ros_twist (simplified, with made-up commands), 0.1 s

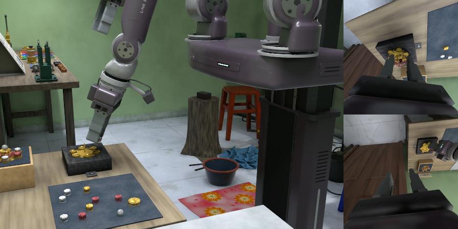R 383 -207 1124, 39 -2 -92, -6 100 -5, 46. L 450 -15 883, 33 -17 -93, 48 88 1, 36. Base. Camera 631 869 1180, -38 -88 -27, -92 40 0

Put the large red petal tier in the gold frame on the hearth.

right_twist: {linear: {x: 0.103, y: 0.012, z: -0.042}, angular: {x: -0.06, y: -0.67, z: 0.11}}
right_gripper: {position: 0.046}
left_twist: {linear: {x: 0.016, y: 0.002, z: 0.033}, angular: {x: -0.48, y: -0.36, z: 0.33}}
left_gripper: {position: 0.033}
cmd_vel: {linear: {x: 0.000, y: 0.000}, angular: {z: 0.00}}
